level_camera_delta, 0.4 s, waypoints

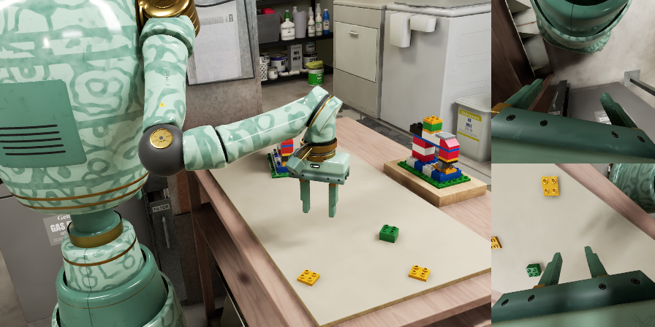R 115 477 809, 0 100 1, -90 0 43, 44. L -421 608 1181, 0 100 0, -100 0 7, 110. Base. Camera 1321, -3 41 91, 100 8 0

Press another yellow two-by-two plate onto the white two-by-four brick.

R461536378500522499500 L500500500 B500500500
